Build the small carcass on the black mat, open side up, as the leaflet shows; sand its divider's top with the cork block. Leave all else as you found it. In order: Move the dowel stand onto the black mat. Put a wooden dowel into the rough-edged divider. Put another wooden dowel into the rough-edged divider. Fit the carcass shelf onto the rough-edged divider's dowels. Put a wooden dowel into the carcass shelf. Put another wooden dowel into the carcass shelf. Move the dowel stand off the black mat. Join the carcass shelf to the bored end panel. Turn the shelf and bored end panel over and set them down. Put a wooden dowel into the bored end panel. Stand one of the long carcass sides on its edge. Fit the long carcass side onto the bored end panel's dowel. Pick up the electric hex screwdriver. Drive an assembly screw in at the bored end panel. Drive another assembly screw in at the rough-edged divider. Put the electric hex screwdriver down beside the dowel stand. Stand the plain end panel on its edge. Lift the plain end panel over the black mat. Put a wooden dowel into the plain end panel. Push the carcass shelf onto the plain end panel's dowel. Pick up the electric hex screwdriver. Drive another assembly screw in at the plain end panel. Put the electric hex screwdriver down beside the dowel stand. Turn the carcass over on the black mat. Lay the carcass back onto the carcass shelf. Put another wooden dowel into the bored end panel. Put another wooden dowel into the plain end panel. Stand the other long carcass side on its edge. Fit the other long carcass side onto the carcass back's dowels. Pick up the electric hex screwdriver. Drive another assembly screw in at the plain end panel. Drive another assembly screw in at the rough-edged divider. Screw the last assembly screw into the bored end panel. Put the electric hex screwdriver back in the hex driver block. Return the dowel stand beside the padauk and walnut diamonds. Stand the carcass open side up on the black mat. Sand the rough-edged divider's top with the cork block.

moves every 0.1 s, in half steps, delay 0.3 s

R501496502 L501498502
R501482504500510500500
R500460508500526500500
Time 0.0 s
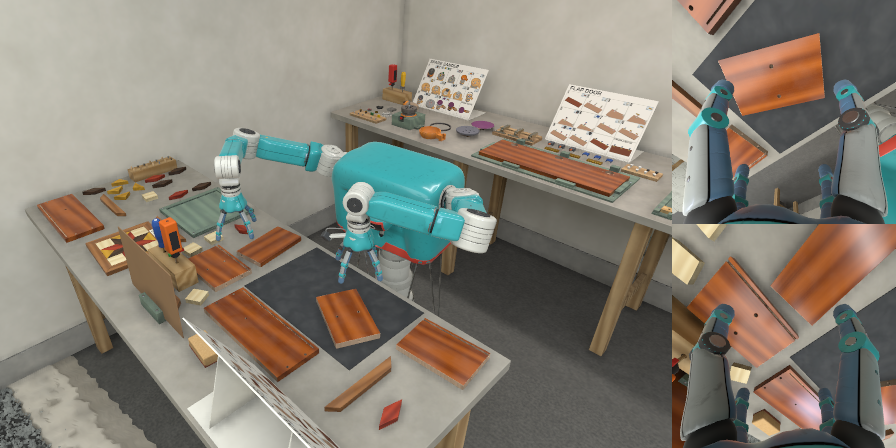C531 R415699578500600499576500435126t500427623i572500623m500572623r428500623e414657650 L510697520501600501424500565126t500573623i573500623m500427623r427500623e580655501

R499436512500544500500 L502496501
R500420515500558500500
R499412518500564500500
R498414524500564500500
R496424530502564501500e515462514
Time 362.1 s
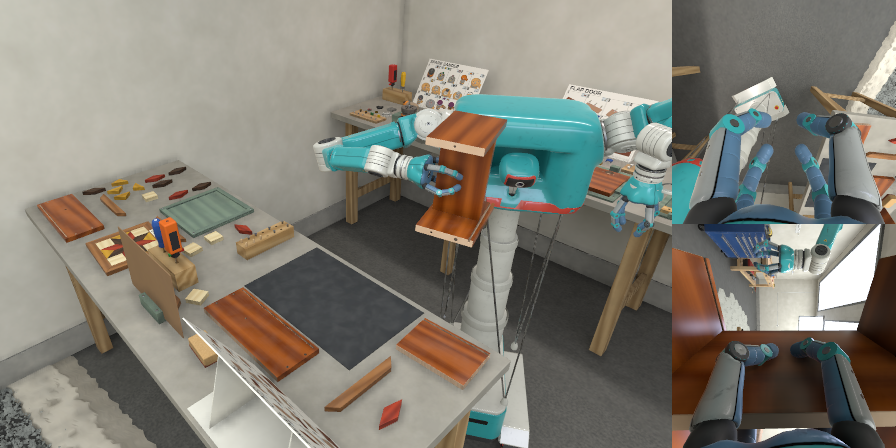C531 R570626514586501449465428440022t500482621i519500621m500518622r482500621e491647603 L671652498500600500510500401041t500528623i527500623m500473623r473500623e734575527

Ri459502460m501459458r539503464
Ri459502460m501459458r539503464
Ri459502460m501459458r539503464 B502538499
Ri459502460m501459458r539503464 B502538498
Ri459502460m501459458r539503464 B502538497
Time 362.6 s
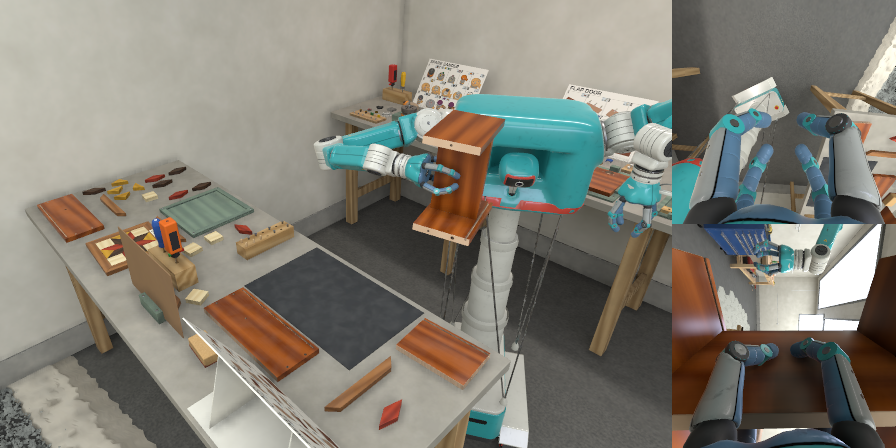C531 R569626515585501448464428441022t500482621i519500621m500518622r482500621e491647605 L670652498500600500509500400041t500528623i527500623m500473623r473500623e734575527

Ri459502460m501459458r539503464 B502538496
Ri459502460m501459458r539503464 B502538495
Ri459502460m501459458r539503464 B502538495
Ri459502460m501459458r539503464 B502537495
Ri459502460m501459458r539503464 B502537494
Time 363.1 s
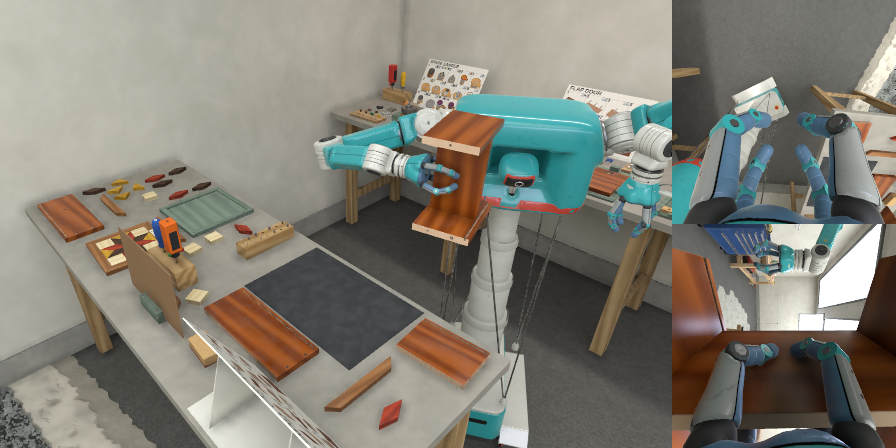C531 R569626515585501447464428441022t500482621i519500621m500518622r482500621e492647606 L670652498500600500509500400041t500528623i527500623m500473623r473500623e733575526

Ri459502460m501459458r539503464 B502537494
Ri459502460m501459458r539503464 B502537494
Ri459502460m501459458r539503464 B502536494
Ri459502460m501459458r539503464 B502536494
Ri459502460m501459458r539503464 B502536493
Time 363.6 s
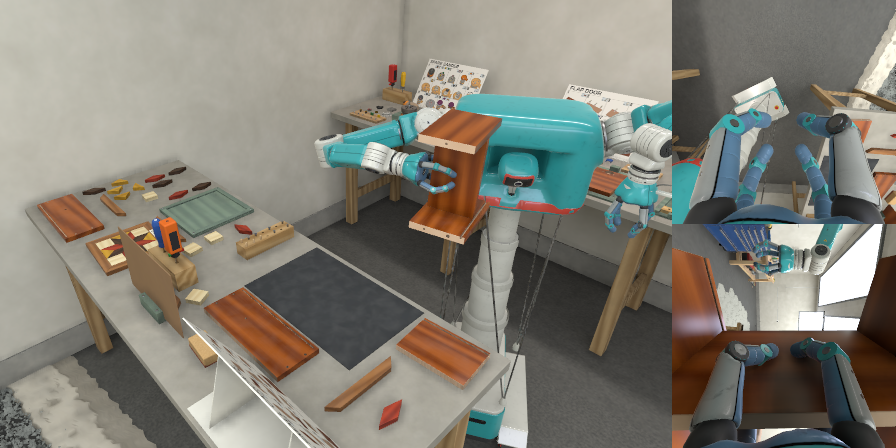C531 R567626517584501445462428442022t500482621i519500621m500518622r482500621e492647609 L668652497500600500506500400041t500528623i527500623m500473623r473500623e732575524

Ri459502460m501459458r539503464 B502536493
Ri459502460m501459458r539503464 B502535493
Ri459502460m501459458r539503464 B502535493
Ri459502460m501459458r539503464 B502535492
Ri459502460m501459458r539503464 B503534492
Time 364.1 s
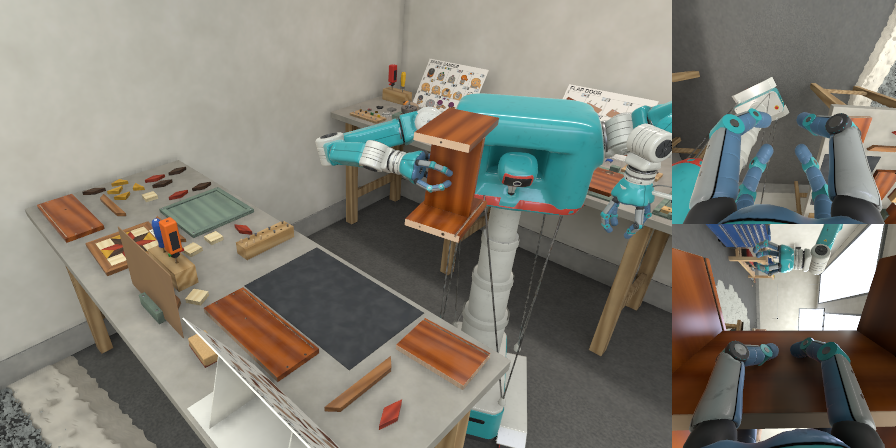C531 R565626519582501443461428443022t500482621i519500621m500518622r482500621e493647613 L666652497500600500504500400041t500528623i527500623m500473623r473500623e730575522

Ri459502459m501459457r539503464 B503534492
Ri459502459m501459457r539503464 B502534489
Ri459502459m501459457r539503464 B502533490
Ri459502459m501459457r539503464 B502532495
Ri459502459m501459457r539503464 B502532493
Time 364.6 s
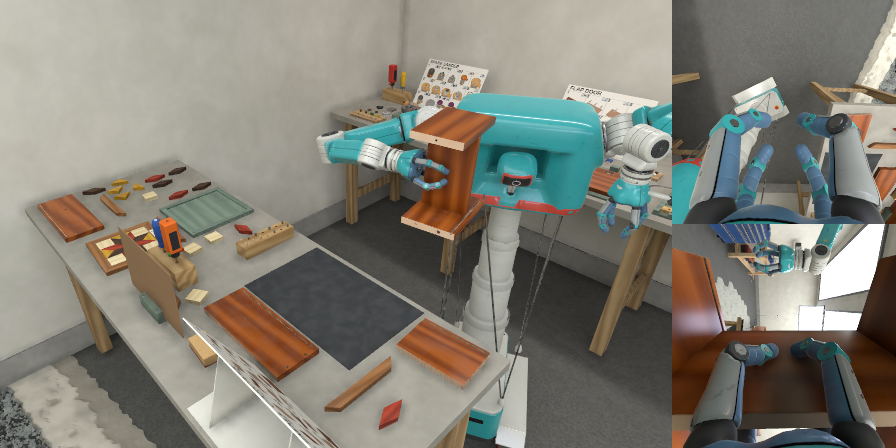C531 R563626522580501440459428444022t500482621i519500621m500518622r482500621e494647619 L662652496500600500500500400041t500528623i527500623m500473623r473500623e727575518

Ri459502459m502459457r539503464 B503532492
Ri459502459m502459457r539503464 B503532492
Ri459502459m502459457r539503464 B503531489
Ri459502459m502459457r539503464 B503531491
Ri459502459m502459457r539503464 B502531491
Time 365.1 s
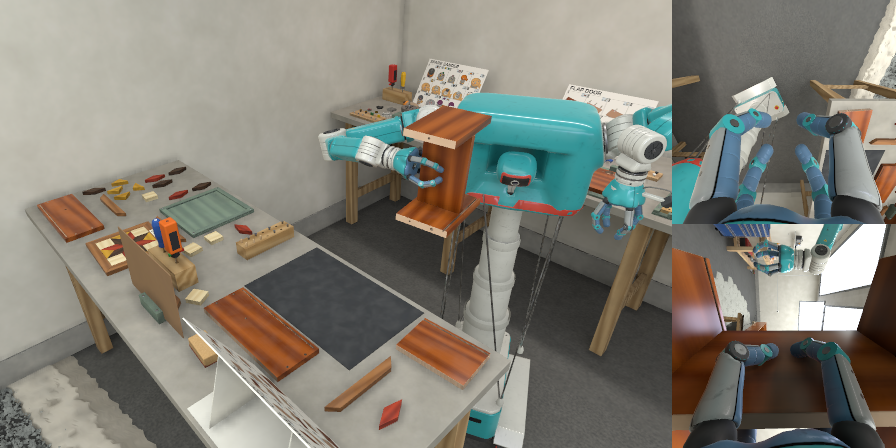C531 R561626524579501438458428445022t500482621i519500621m500518622r482500621e494647623 L660652495500600500498500400041t500528623i527500623m500473623r473500623e726575516

Ri459502459m502459457r539503464 B502530490
Ri459502459m502459457r539503464 B503529496
Ri459502459m502459457r539503464 B503529496
Ri459502459m502459457r539503464 B503529493
Ri459502459m502459457r539503464 B503529492
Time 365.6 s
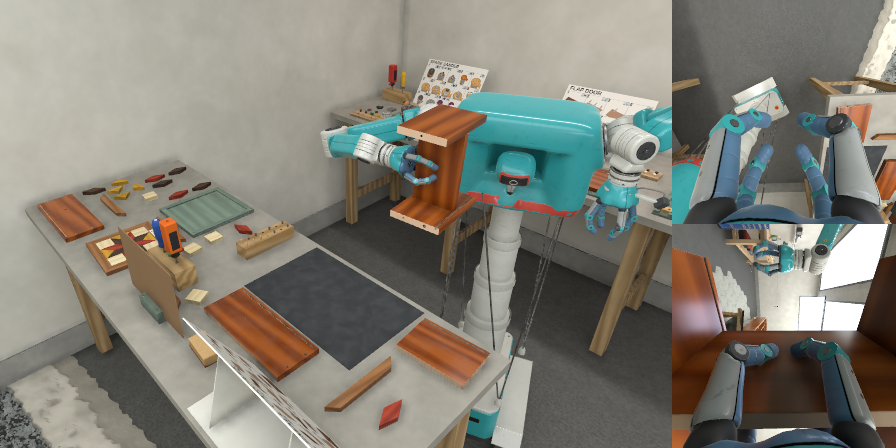C531 R559626528576501435455428447022t500482621i519500621m500518622r482500621e496647628 L656652495500600500494500400041t500528623i527500623m500473623r473500623e723575513

Ri459502459m502459457r539503464 B503529491
Ri459502459m502459457r539503464 B503528493
Rt501524485i459502459m502459457r539503464 B503528495
Ri459502459m502459457r539503464 B504528494
Ri459502459m502459457r539503464 B504528495
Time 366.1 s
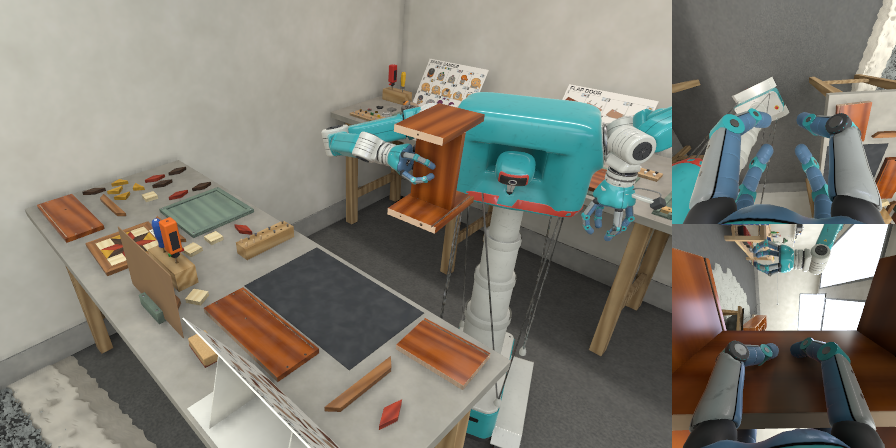C531 R557626530575501434454428448022t500482621i519500621m500518622r482500621e497647631 L654652495500600500492500400041t500528623i527500623m500473623r473500623e722575512

Ri459502459m502459457r539503464 B503528494
Ri459502459m502459457r539503464 B503527496
Ri459502459m502459457r539503464 B503527499
Ri459502459m502459457r539503464
Ri459502459m502459457r539503464 B504527500
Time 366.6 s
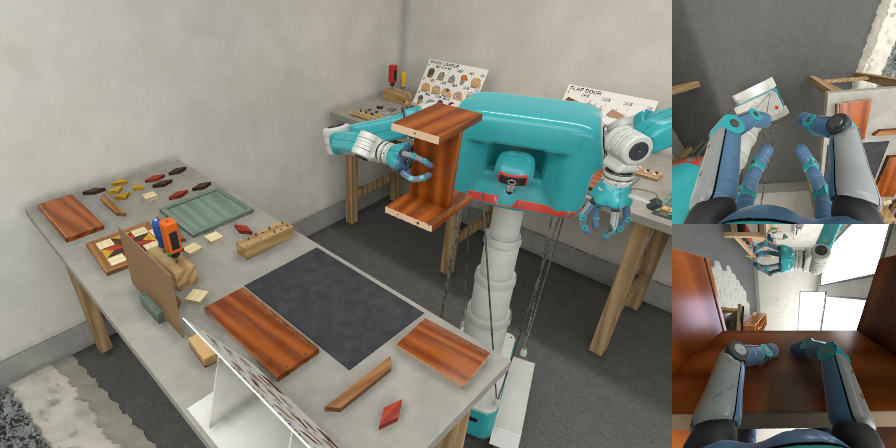C531 R556626531573501432453428449022t500482621i519500621m500518622r482500621e498647634 L652652494500600500489500401041t500528623i527500623m500473623r473500623e720575510

Ri459502459m502459457r539503464
Ri459502459m502459457r539503464 B504527498
Ri459503459m502459457r539503464 B503527490
Ri459503459m502459457r539503464 B503527473
R500494506i459503459m502459457r539503464 L500496506 B504526460
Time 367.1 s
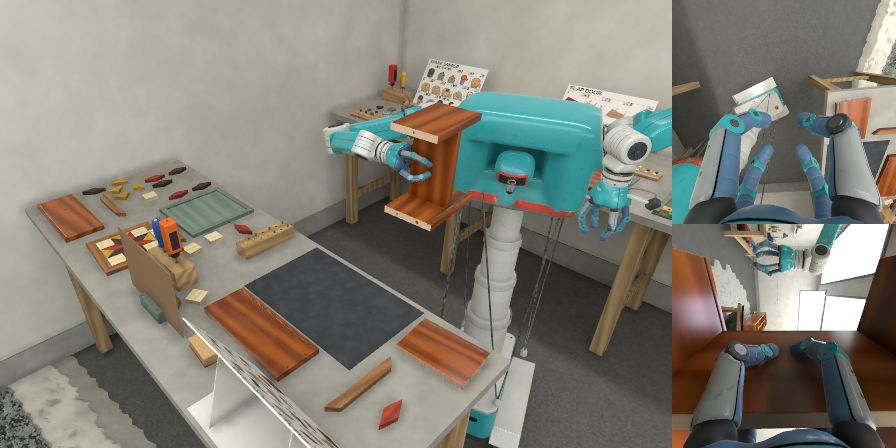C531 R556626531573501432453428449022t500482621i519500621m500518622r482500621e498647634 L652652494500600500489500401041t500528623i527500623m500473623r473500623e720575510

Ri459503459m502459457r539503464 L499496504 B504525449
R499494502i459503459m502459457r539503464 B503523439
Ri459503459m502459457r539503464 B502522442
Ri459503459m502459457r539503464 B503519456
Ri459503459m502459457r539503464 B504517471
